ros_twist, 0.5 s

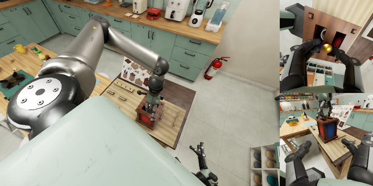R 303 -86 215, 31 94 -14, 95 -31 0, 85, tips 0 -52 145, 23 100 131, 0 50 147, -23 100 131. L 407 213 228, 0 0 -100, 91 41 0, 34, tips 0 27 145, 23 -25 147, 0 -25 147, -23 -102 129. Base. Head 42 55. Camera 107 47 854, 42 38 -82, 67 -74 0

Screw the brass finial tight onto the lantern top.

right_twist: {linear: {x: 0.000, y: 0.000, z: 0.000}, angular: {x: 0.00, y: 0.00, z: 0.00}}
right_gripper: {position: 0.085}
right_thumb: {thumb_x: 0.000, thumb_y: 0.000, thumb_z: 0.000}
right_index: {index_x: 0.000, index_y: 0.000, index_z: 0.000}
right_middle: {middle_x: 0.000, middle_y: 0.000, middle_z: 0.000}
right_ring: {ring_x: 0.000, ring_y: 0.000, ring_z: 0.000}
left_twist: {linear: {x: 0.010, y: 0.011, z: 0.001}, angular: {x: -0.01, y: 0.01, z: 2.10}}
left_gripper: {position: 0.034}
left_thumb: {thumb_x: 0.000, thumb_y: 0.000, thumb_z: 0.000}
left_index: {index_x: 0.000, index_y: 0.000, index_z: 0.000}
left_middle: {middle_x: 0.000, middle_y: 0.000, middle_z: 0.000}
left_ring: {ring_x: 0.000, ring_y: 0.000, ring_z: 0.000}
cmd_vel: {linear: {x: 0.000, y: 0.000}, angular: {z: 0.000}}
head: {pan: 0.00, tilt: 0.00}
